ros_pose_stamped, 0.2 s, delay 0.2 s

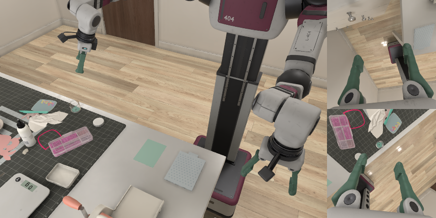R 358 -567 1026, 14 -36 -92, -78 -61 12, 70. L 562 211 1017, 0 0 -100, 0 -100 0, 100. Camera 988 136 1563, -66 -34 -67, -45 89 0
right_pose: {position: {x: 0.3576, y: -0.5671, z: 1.0265}, orientation: {x: 0.887, y: -0.418, z: 0.141, w: 0.136}}
right_gripper: {position: 0.0700}
left_pose: {position: {x: 0.5620, y: 0.2114, z: 1.0167}, orientation: {x: -1.000, y: 0.001, z: 0.000, w: 0.000}}
left_gripper: {position: 0.1000}

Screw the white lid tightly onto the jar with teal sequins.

right_pose: {position: {x: 0.3831, y: -0.6197, z: 1.0071}, orientation: {x: 0.786, y: -0.599, z: 0.118, w: 0.104}}
left_pose: {position: {x: 0.5619, y: 0.2120, z: 1.0166}, orientation: {x: -1.000, y: 0.001, z: 0.000, w: 0.000}}
